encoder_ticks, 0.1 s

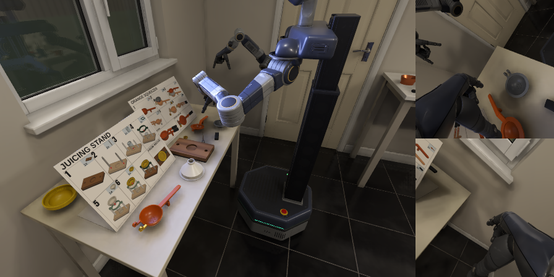R joints 54 64 -52 104 49 -97 24, 518 -286 264, 0 0 -100, 100 0 0, 72, tips 15 -12 123, 15 106 124, 6 44 75, -10 40 66, -22 39 60. L joints 55 72 -88 98 101 -64 -73, 456 118 148, 27 -8 -96, 23 97 -2, 68, tips 15 10 124, 15 -103 125, 6 -44 74, -10 -40 66, -21 -39 60. Torso joints 535. Base. Camera 44 1117 671, 32 -76 -57, -93 -37 -3
2668,2775,1462,3228,2603,942,2319,72,15,-12,123,15,106,124,6,44,75,-10,40,66,-22,39,60,2675,2867,1046,3160,3198,1320,1221,68,15,10,124,15,-103,125,6,-44,74,-10,-40,66,-21,-39,60,535,0,0,2048

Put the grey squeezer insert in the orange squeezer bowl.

2667,2777,1463,3227,2605,941,2319,72,15,-12,123,16,106,124,6,44,75,-10,41,67,-21,40,61,2646,2850,1051,3118,3248,1254,1051,68,15,10,124,15,-103,125,6,-43,74,-10,-41,66,-20,-39,60,534,0,0,2048
